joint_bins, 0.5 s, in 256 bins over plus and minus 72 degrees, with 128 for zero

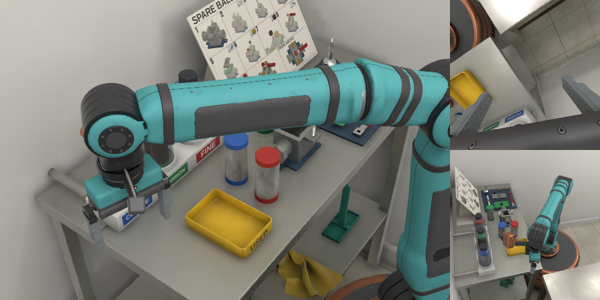R joints -68 2 84 0 94 69, 292 562 1090, 0 0 -100, 3 100 0, 110. Camera -322 812 1815, 61 -44 -66, -60 -80 -2

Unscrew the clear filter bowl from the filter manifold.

149 126 126 127 131 156 255
